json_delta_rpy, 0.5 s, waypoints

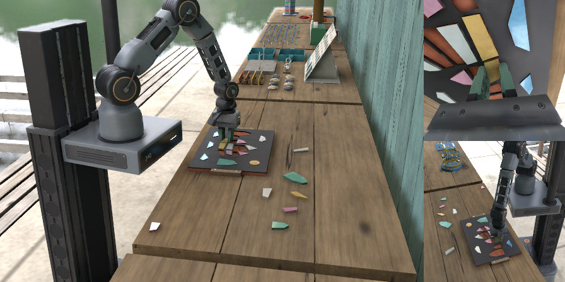R 292 334 849, 0 -1 -100, -100 -3 0, 21. Base. Camera 884 -1187 1506, -36 85 -38, 92 39 -2

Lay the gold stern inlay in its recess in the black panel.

{"arm": {"position": {"x": 0.0, "y": -0.1, "z": 0.2}, "rotation": {"roll": 0.0, "pitch": 0.0, "yaw": 0.4}, "grip": 0.39}, "base": {"forward": -0.1, "left": 0.0, "turn_left": 0.0}}
